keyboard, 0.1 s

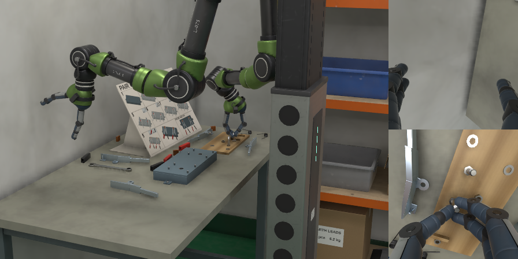R 161 702 2365, 0 100 0, -100 0 -6, 0, tips 0 -5 145, 12 10 147, -12 3 145. L -438 527 1948, -65 71 28, 65 71 -29, 126, tips 0 75 145, 12 -74 147, -12 -74 147. Base. Camera 1549, 0 28 96, 100 0 0

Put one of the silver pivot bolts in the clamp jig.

R> r7
